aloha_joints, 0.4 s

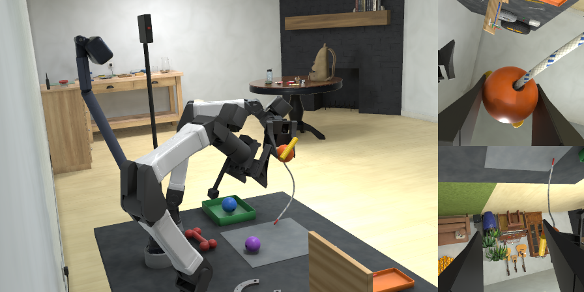R joints 35 -31 102 58 90 -1, 274 -153 273, 63 44 -64, -57 82 -1, 74. L joints 11 14 77 46 21 -40, 440 76 275, 7 -96 -26, 99 9 -9, 59. Camera -27 -1391 704, 16 96 -24, 98 -18 -6
[0.188, 0.244, 1.336, 0.809, 0.366, -0.696, 0.79, 0.606, -0.535, 1.786, 1.012, 1.574, -0.011, 0.99]

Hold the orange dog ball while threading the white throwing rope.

[0.285, 0.288, 1.520, 0.797, 0.566, -0.815, 0.66, 0.605, -0.539, 1.792, 1.020, 1.570, -0.022, 0.99]
